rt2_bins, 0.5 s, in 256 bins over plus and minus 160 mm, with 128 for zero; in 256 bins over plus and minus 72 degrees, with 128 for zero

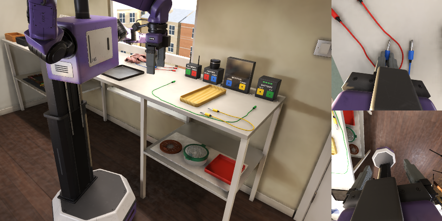R 448 -137 294, 0 0 -100, 0 -100 0, 94. L 98 797 17, 28 -26 -93, -69 -72 0, 13. Base. Camera 738 -931 537, -26 86 -45, 95 32 5

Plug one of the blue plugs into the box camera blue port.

0 128 128 128 128 128 128 0 142 105 170 128 128 147 255 128 128 128
